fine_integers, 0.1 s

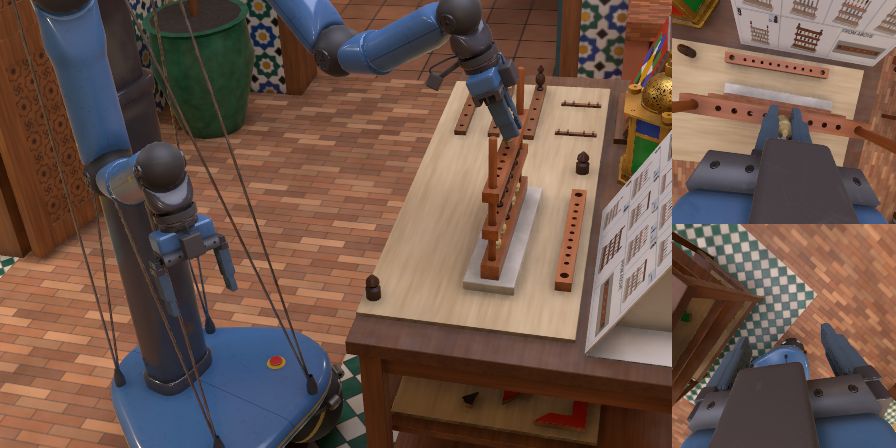R 416 -358 968, 27 -11 -96, -39 -92 0, 94. L 721 143 1098, 38 11 -92, 26 -97 0, 17. Base. Camera 1334 -1190 1890, -50 66 -55, 83 56 -8
41613,-35822,96769,29887,-6139,4490,9400,72093,14321,109802,-29970,-3991,-6215,1708,0,0,0

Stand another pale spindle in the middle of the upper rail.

41653,-35802,96759,29886,-6136,4484,9400,72054,14389,109365,-29969,-3995,-6195,0,-9,4,3
